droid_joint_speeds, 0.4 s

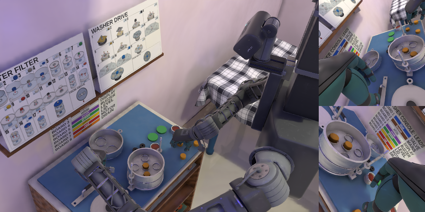R joints 24 41 -68 128 -1 -92 64, 383 -125 134, 1 -20 -98, 100 5 0, 23, tips 15 20 125, 15 73 126, 6 43 74, -10 40 66. L joints 53 41 -50 79 89 -72 -50, 602 212 247, 0 0 -100, -29 96 0, 26, tips 15 -26 124, 21 -67 126, 4 -67 125, -13 -68 121. Torso joints 456. Base. Camera 156 933 1390, 23 -69 -68, -93 -37 7

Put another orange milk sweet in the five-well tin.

[-0.19, 0.08, -0.09, -0.25, -0.29, 0.13, 0.22, 0.76, 0.000, 0.000, 0.000, 0.000, 0.000, 0.000, 0.000, 0.000, 0.000, 0.000, 0.000, 0.000, 0.00, 0.00, 0.00, -0.01, 0.00, 0.00, 0.00, 0.72, 0.000, 0.000, 0.000, 0.000, 0.000, 0.000, 0.000, 0.000, 0.000, 0.000, 0.000, 0.000, 0.001, 0.000, 0.000, 0.000]
